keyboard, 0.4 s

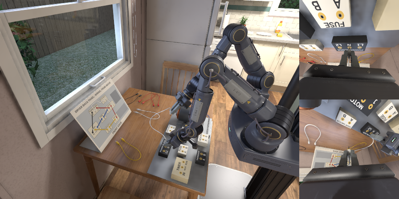R 151 653 842, -61 77 -19, 28 -2 -96, 11. L 113 771 689, -52 80 31, -51 0 -86, 10. Base. Camera 837, 1 56 83, 100 -2 0

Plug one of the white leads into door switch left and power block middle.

R> x11 L> d1 f14 x10
